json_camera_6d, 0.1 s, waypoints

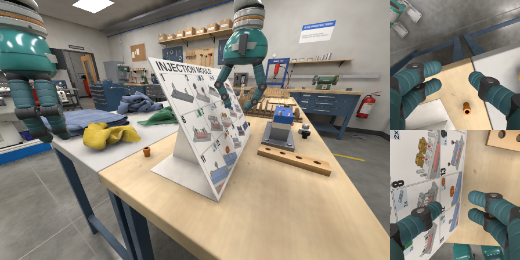R 107 -68 326, -1 93 37, 91 16 -37, 30, tips 0 -24 145, 12 23 147, -12 23 147. L -257 -2 242, -1 93 36, -60 -29 75, 31, tips 0 25 145, 12 -23 146, -12 -23 146. Base. Head 7 22. Camera 1079, 0 -93 -37
{"right": {"position": [0.107, -0.068, 0.326], "rotation": [0.406, -0.340, 0.848, 0.914, 0.159, -0.374], "gripper": 0.030, "thumb": [0.000, -0.024, 0.145], "index": [0.012, 0.023, 0.147], "middle": [-0.012, 0.023, 0.147]}, "left": {"position": [-0.257, -0.002, 0.242], "rotation": [-0.802, 0.212, -0.559, -0.597, -0.292, 0.747], "gripper": 0.031, "thumb": [0.000, 0.025, 0.145], "index": [0.012, -0.023, 0.146], "middle": [-0.012, -0.023, 0.146]}, "base": [0.000, 0.000, 0.000], "head": [0.123, 0.376]}

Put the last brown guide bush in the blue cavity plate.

{"right": {"position": [0.107, -0.068, 0.325], "rotation": [0.406, -0.341, 0.848, 0.914, 0.157, -0.375], "gripper": 0.030, "thumb": [0.000, -0.024, 0.145], "index": [0.012, 0.023, 0.147], "middle": [-0.012, 0.023, 0.147]}, "left": {"position": [-0.227, -0.008, 0.283], "rotation": [-0.800, 0.218, -0.559, -0.600, -0.298, 0.742], "gripper": 0.032, "thumb": [0.000, 0.025, 0.145], "index": [0.012, -0.024, 0.146], "middle": [-0.012, -0.024, 0.146]}, "base": [0.000, 0.000, 0.000], "head": [0.105, 0.376]}
